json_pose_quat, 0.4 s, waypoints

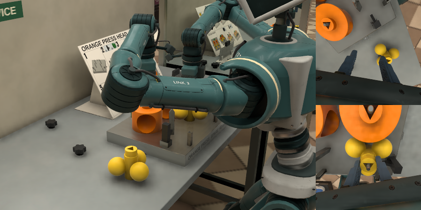R 311 -30 128, -1 1 -100, 25 -97 -1, 34. L 344 216 210, 0 0 -100, -71 71 0, 52. Base. Camera -236 1103 644, 47 -79 -40, -86 -52 1
{"right": {"position": [0.311, -0.030, 0.128], "rotation": [0.004, -0.992, -0.127, 0.004], "gripper": 0.034}, "left": {"position": [0.344, 0.216, 0.210], "rotation": [0.000, -0.382, 0.924, -0.002], "gripper": 0.052}, "base": [0.000, 0.000, 0.000]}

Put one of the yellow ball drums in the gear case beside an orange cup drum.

{"right": {"position": [0.311, -0.030, 0.126], "rotation": [0.005, -0.992, -0.128, 0.001], "gripper": 0.052}, "left": {"position": [0.344, 0.217, 0.209], "rotation": [-0.003, -0.386, 0.923, -0.005]}}
